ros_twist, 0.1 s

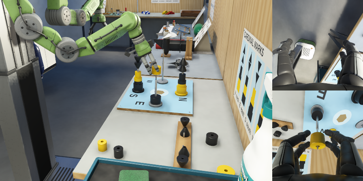R 589 59 211, 40 11 -91, -26 97 0, 36, tips 18 -25 146, 18 26 147, -18 27 147, -18 -28 147. L 145 623 257, 0 0 -100, 97 23 0, 126, tips 18 74 147, 18 -74 147, -18 -74 147, -18 74 147. Base. Camera 715 -1093 598, -16 90 -40, 98 17 -1

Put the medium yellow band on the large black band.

right_twist: {linear: {x: 0.001, y: -0.001, z: -0.148}, angular: {x: 0.00, y: 0.00, z: 0.00}}
right_gripper: {position: 0.036}
right_thumb: {thumb_x: 0.000, thumb_y: 0.000, thumb_z: 0.000}
right_index: {index_x: 0.000, index_y: 0.000, index_z: 0.000}
right_middle: {middle_x: 0.000, middle_y: 0.000, middle_z: 0.000}
right_ring: {ring_x: 0.000, ring_y: 0.000, ring_z: 0.000}
left_twist: {linear: {x: 0.000, y: 0.000, z: 0.000}, angular: {x: 0.00, y: 0.00, z: 0.00}}
left_gripper: {position: 0.126}
left_thumb: {thumb_x: 0.000, thumb_y: 0.000, thumb_z: 0.000}
left_index: {index_x: 0.000, index_y: 0.000, index_z: 0.000}
left_middle: {middle_x: 0.000, middle_y: 0.000, middle_z: 0.000}
left_ring: {ring_x: 0.000, ring_y: 0.000, ring_z: 0.000}
cmd_vel: {linear: {x: 0.000, y: 0.000}, angular: {z: 0.00}}
